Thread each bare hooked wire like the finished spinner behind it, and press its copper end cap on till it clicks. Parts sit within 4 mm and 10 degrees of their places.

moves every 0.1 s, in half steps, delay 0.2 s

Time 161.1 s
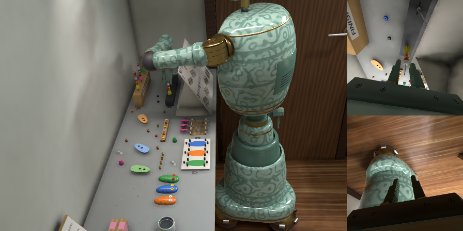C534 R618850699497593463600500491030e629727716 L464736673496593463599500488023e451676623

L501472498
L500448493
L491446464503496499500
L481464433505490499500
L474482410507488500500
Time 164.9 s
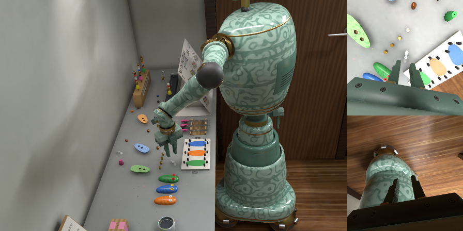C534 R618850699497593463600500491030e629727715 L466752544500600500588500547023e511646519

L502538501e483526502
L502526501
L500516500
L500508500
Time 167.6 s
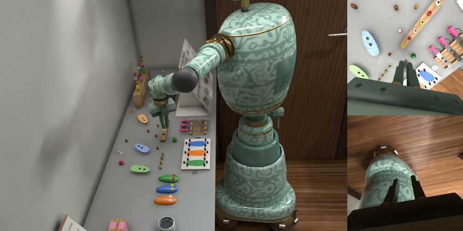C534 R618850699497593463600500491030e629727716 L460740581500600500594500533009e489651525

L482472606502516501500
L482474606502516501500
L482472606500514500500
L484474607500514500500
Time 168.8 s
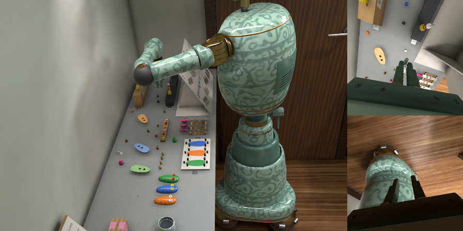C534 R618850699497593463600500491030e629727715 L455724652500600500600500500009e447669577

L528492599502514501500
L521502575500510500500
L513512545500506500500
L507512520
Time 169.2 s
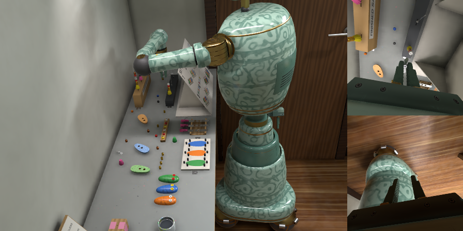C534 R618850699497593463600500491030e629727715 L461722673500600499600500490009e445669600

L502506508503502499500
hold
hold
L501500498
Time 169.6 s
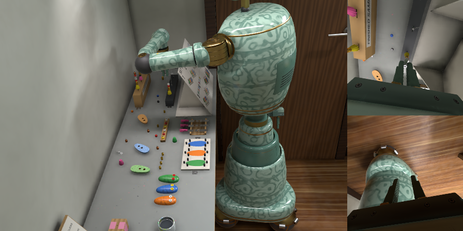C534 R618850699497593463600500491030e629727715 L462724677500600500599500488009e446670607

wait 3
L508500491
L512502484
L512504484
L508506491
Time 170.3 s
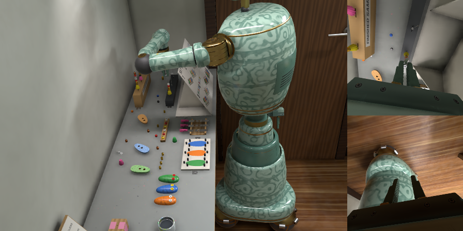C534 R618850699497593463600500491030e629727715 L463724676500600500599500488009e446670606

L505506496
L501506498
L500506500
L500508500
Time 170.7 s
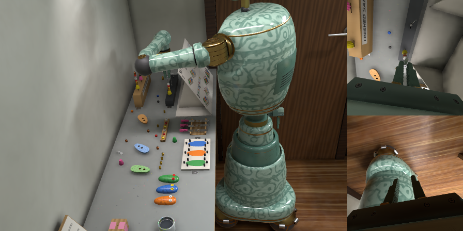C534 R618850699497593463600500491030e629727715 L464726674501600500599499488009e446671604

L500510500
L500512500
hold
hold
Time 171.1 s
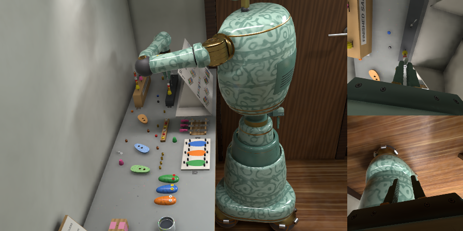C534 R618850699497593463600500491030e629727715 L464728674500600500599500488009e446672604

hold
L501500498
hold
L500506500
L500518500
L500526500
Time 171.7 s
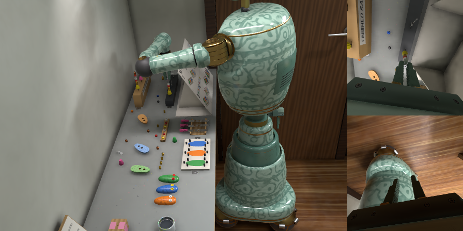C534 R618850699497593463600500491030e629727715 L464729674500600500599500488009e446673604

L501526498
L501518498499500502513
hold
hold
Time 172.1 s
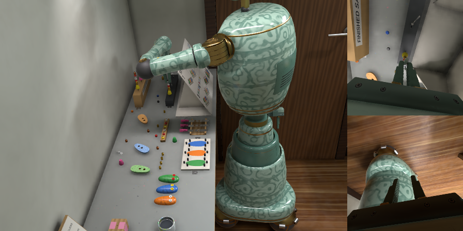C534 R618850699497593463600500491030e629727715 L464733674501600500599499488009e447676604

hold
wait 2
L500474500
L500452493500502500500
L492462463497514501500
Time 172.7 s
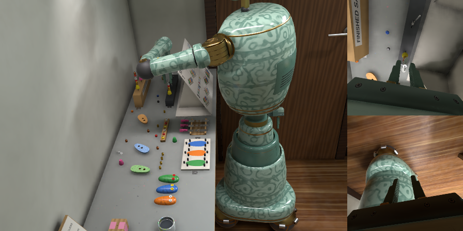C534 R618850699497593463600500491030e629727715 L464734674500600500599500488022e447676604

L485490431493526500500
L480510412493532500500
L480520407493534500500
L480524407492536502500
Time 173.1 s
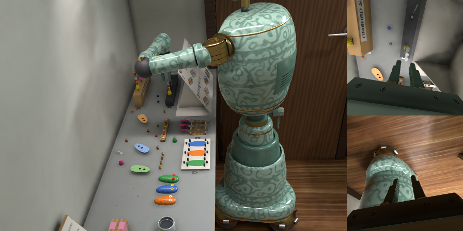C534 R618850699497593463600500491030e629727715 L463728670499600498598501482022e445672598

L479526409489536503500
L479526409491534504500
L477526408491534504500
L477524408493534505500
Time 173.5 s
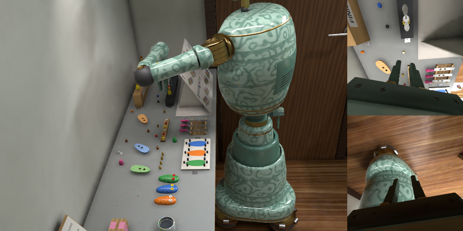C534 R618850699497593463600500491030e629727715 L458733648496600493589500455022e447673581

L479524409493534505503
L479524409493534505500
L477526408492534507500
L478524411493534508500
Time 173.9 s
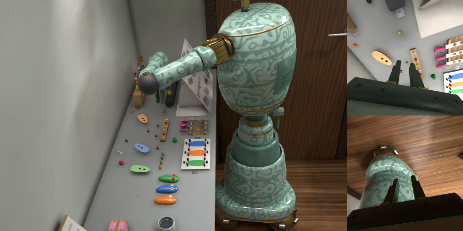C534 R618850699497593463600500491030e629727715 L453738629490599489575500434023e452673563

L478524411496534507500
L478524411496534507500
L479524416496532507500
L485524438497526505500
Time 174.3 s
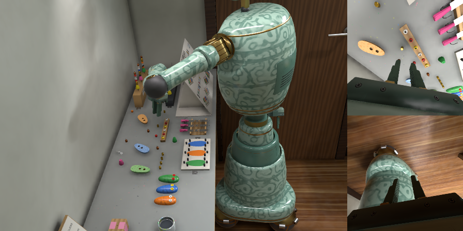C534 R618850699497593463600500491030e629727715 L448744610483598488557500418025e461668548

L491524460498516503500
L495516481499508502500
hold
hold
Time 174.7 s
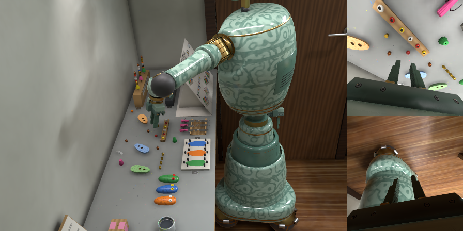C534 R618850699497593463600500491030e629727715 L444749597477597490540500408025e468662539

L500498500
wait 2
L500518500
L500540500
L500552500
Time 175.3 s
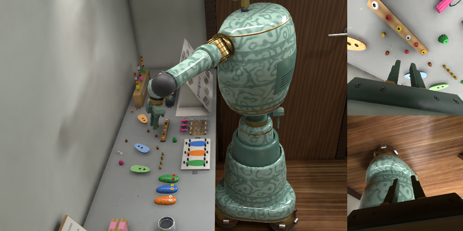C534 R618850699497593463600500491030e629727715 L444750596476597490539500408025e469661539

L501550498
L501538498
L501526498
L500516500
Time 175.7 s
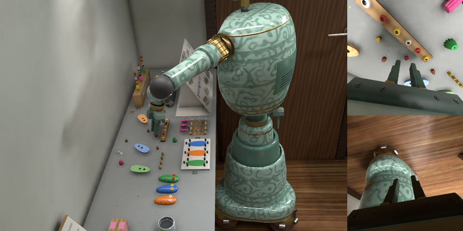C534 R618850699497593463600500491030e629727715 L444759596476597490539500408025e466666542

L500508500
hold
hold
hold
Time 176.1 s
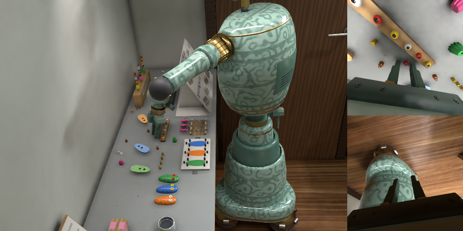C534 R618850699497593463600500491030e629727715 L444763596476597490539500408025e465668543

L500498500500500500475
hold
hold
L500500500
hold
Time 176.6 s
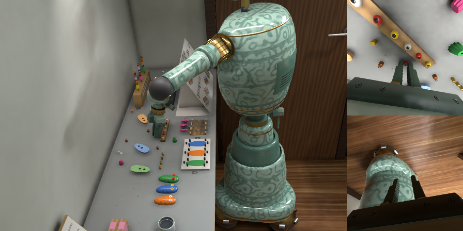C534 R618850699497593463600500491030e629727715 L444763596476597490539500408011e465668543

hold
L500474500
L502446504
L507424520500492500500
L511422541498484499500
L513436568498474499500
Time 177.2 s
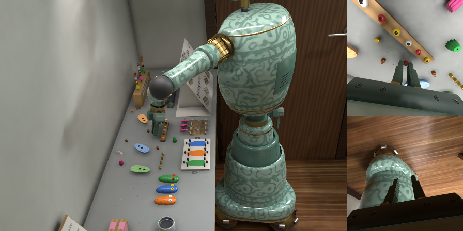C534 R618850699497593463600500491030e629727715 L444758596476597490539500408011e466665541

L519454587499468502500
L523462599499464502500
L525464600500464500500e444540597
L523466599500464500500e447526606
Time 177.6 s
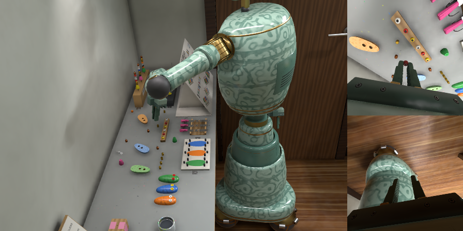C534 R618850699497593463600500491030e629727715 L447745608478597486554500416011e461668547

L523466599500462500500
L523464599500462500500
L524464597500464500500
L525464596502464501500
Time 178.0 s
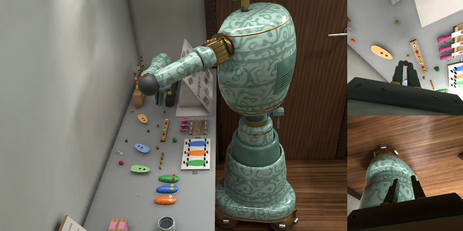C534 R618850699497593463600500491030e629727715 L452737629483597480575500434011e451675569

L524466597502462501500
L522466596502462501500
L524464597500464500500
L525466596500464500500
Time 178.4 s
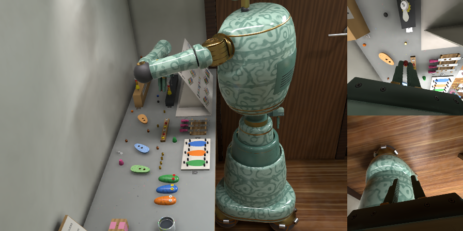C534 R618850699497593463600500491030e629727715 L457730649488597477590500456011e445671592

L524470590502466501500
L518486568502474501500
L511500544503484499500
L504508521503492499500
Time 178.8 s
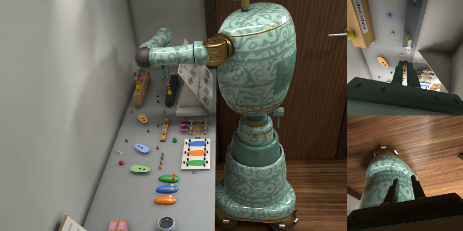C534 R618850699497593463600500491030e629727715 L463723669495596474598500480011e447664614

L500504507
hold
hold
L501500498
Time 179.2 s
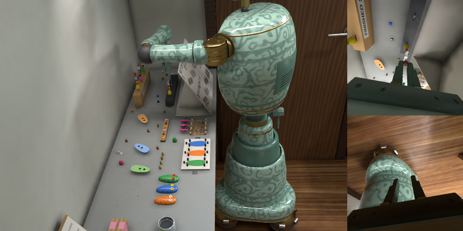C534 R618850699497593463600500491030e629727715 L464724676497597474599500488011e449664620

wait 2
L501500491
L500502484
L500504484
L500504488
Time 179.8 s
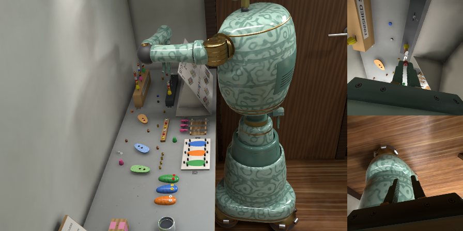C534 R618850699497593463600500491030e629727715 L464724675497597475599500488011e448664619

L499506495
L499506497
L500508500
L500508500
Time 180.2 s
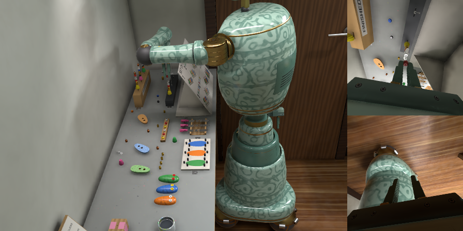C534 R618850699497593463600500491030e629727715 L464725673497597475599500488011e448665617

L500510500
L501512498
hold
hold
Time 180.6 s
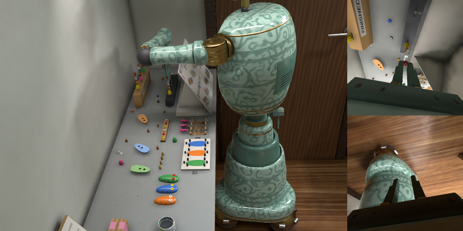C534 R618850699497593463600500491030e629727715 L464727673497597475599500488011e448666617

hold
hold
L500512500e502516501
L500524500500500500512e503524502
L500520500e502516504
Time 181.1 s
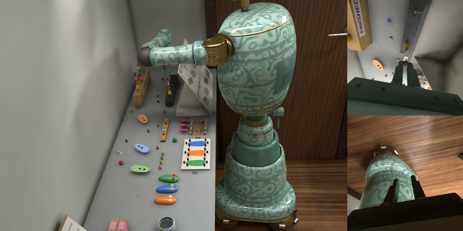C534 R618850699497593463600500491030e629727715 L464728673497597475599500488011e448667617

Le501504503
hold
hold
hold
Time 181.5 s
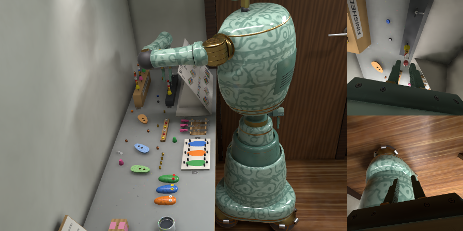C534 R618850699497593463600500491030e629727716 L464731673497597474599500488023e448670617

L501480491
L498464476
L492478447504500500500
L487506416505500499500
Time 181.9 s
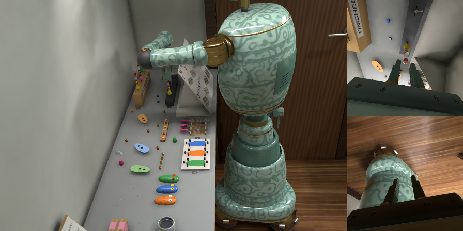C534 R618850699497593463600500491030e629727716 L464730672497597474599500488023e448669616

L484520400507500500500
L486522397507500500500
L486522397505500499500e510524381
L485524399505500499500e518516381
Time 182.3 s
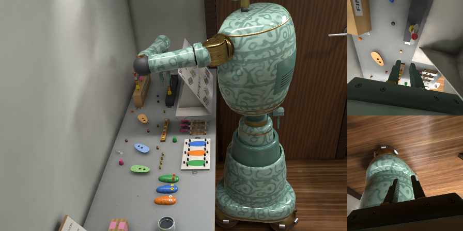C534 R618850699497593463600500491030e629727715 L461729655497598479599501488023e445668599

L483524398505500499500e527506382
L485524399508500498500
L485522399508498498500
L485522399507498500500
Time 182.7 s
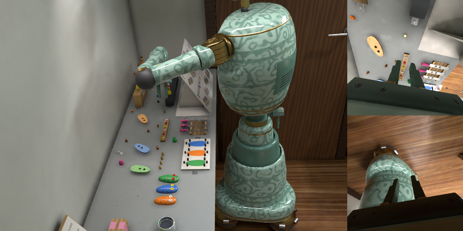C534 R618850699497593463600500491030e629727715 L457735633498599484599500488023e448671574

L485522399505500499500
L485522399505500499500
L485522399507500500500
L485522399507500500500
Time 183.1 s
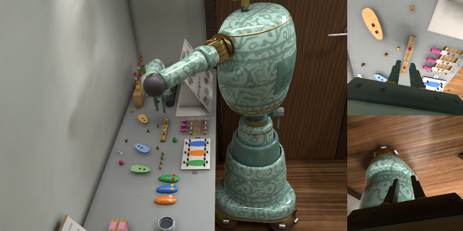C534 R618850699497593463600500491030e629727715 L454739612499599490599500488023e459667550

L486522397507500500500
L485522399507500500503
L486522401507500500500e561468459
L486520409505500499500
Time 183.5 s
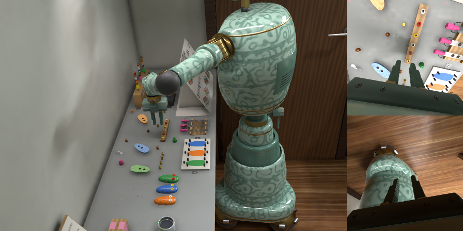C534 R618850699497593463600500491030e629727715 L451744593499600495599500488023e473657535

L489522431505500499500
L494522455
L496514479
L500504493
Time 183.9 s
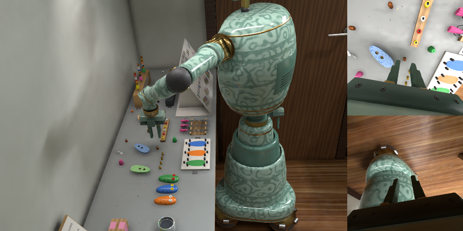C534 R618850699497593463600500491030e629727716 L448749574500600500599500489026e483652528

hold
hold
hold
L500520500
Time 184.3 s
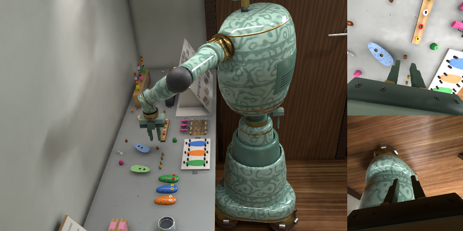C534 R618850699497593463600500491030e629727716 L447750572500600500599500488026e484651528

L502540501
L502550501
L500550500
L500540500
